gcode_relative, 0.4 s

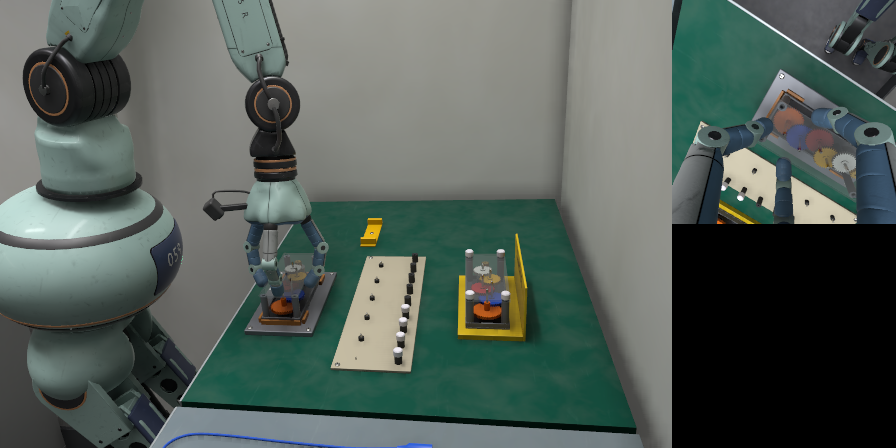R 290 -184 62, -4 -19 -98, 14 97 -19, 52, tips 0 -21 146, 35 19 147, -35 20 147. Base. Camera 426 -980 475, -6 92 -38, 100 3 -8

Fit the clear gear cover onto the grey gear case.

G91 G1 X0.0 Y0.0 Z0.0 A0.0 B0.0 C0.0 S54.4
M100 (thumb) 0.0 -2.2 0.0
M100 (index) 7.4 2.2 1.0
M100 (middle) -7.9 1.6 1.0
